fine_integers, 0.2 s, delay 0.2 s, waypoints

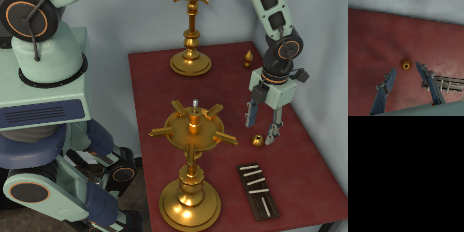R 533 -64 772, -1 0 -100, 39 -92 0, 66. Base. Camera 193 -650 1466, 12 69 -71, 99 -17 0
53323,-6395,77224,30754,6288,-90,6562,0,0,0

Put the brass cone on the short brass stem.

53311,-6609,75139,30792,6257,90,6560,-4,-11,0
